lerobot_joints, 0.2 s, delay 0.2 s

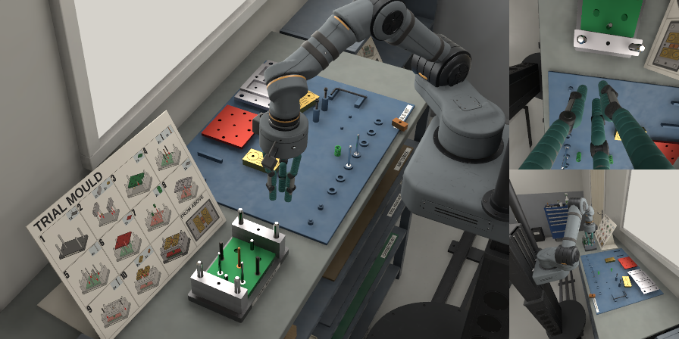R joints 45 -104 39 80 -20 70 81, 393 262 122, 1 1 -100, 66 75 2, 23. Torso joints 782. Base. Camera -127 1411 1331, 34 -66 -67, -89 -45 -1
{"j1.pos": 44.9, "j2.pos": -104.3, "j3.pos": 39.2, "j4.pos": 79.9, "j5.pos": -19.7, "j6.pos": 70.4, "j7.pos": 81.5, "grip.pos": 18, "t1.pos": 782.5, "forward.pos": 0.0, "left.pos": 0.0, "turn_left.pos": 0.0}

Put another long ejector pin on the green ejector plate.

{"j1.pos": 61.1, "j2.pos": -113.2, "j3.pos": 29.8, "j4.pos": 98.8, "j5.pos": -16.3, "j6.pos": 59.9, "j7.pos": 75.9, "grip.pos": 18, "t1.pos": 782.2, "forward.pos": 0.0, "left.pos": 0.0, "turn_left.pos": 0.0}
